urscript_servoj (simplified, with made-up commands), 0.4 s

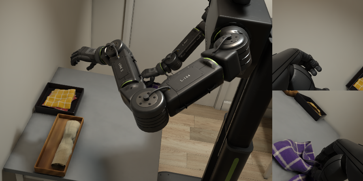R joints -10 55 -50 96 -44 -27 100, 330 -286 32, 17 3 -99, 97 14 17, 1, tips 14 37 100, 17 50 103, 3 53 104, -10 52 102, -24 54 92. L joints 64 46 -79 117 20 -55 73, 557 79 370, 33 -22 -92, -90 22 -37, 35, tips 13 -15 104, 18 -63 105, 3 -63 105, -11 -64 102, -23 -65 92. Torso joints 918. Base. Camera 286 1093 1111, 5 -78 -63, -98 -15 11
right: servoj([-0.1799, 0.9536, -0.8712, 1.6752, -0.7734, -0.4641, 1.7463])
right: rq_move(251)
right: set_thumb([0.014, 0.037, 0.100])
right: set_index([0.017, 0.050, 0.103])
right: set_middle([0.003, 0.053, 0.104])
right: set_ring([-0.010, 0.052, 0.102])
right: set_little([-0.024, 0.054, 0.092])
left: servoj([1.1134, 0.8091, -1.3738, 2.0359, 0.3405, -0.9563, 1.2710])
left: rq_move(144)
left: set_thumb([0.013, -0.015, 0.104])
left: set_index([0.018, -0.063, 0.105])
left: set_middle([0.003, -0.063, 0.105])
left: set_ring([-0.011, -0.064, 0.102])
left: set_little([-0.023, -0.065, 0.092])
set_torso([0.918])
set_base([0.000, 0.000, 0.0000])

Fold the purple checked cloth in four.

right: servoj([-0.1924, 0.9562, -0.8652, 1.6804, -0.7855, -0.4662, 1.7552])
right: rq_move(255)
right: set_thumb([0.014, 0.041, 0.100])
right: set_index([0.017, 0.044, 0.102])
right: set_middle([0.003, 0.049, 0.103])
right: set_ring([-0.010, 0.047, 0.102])
right: set_little([-0.023, 0.048, 0.091])
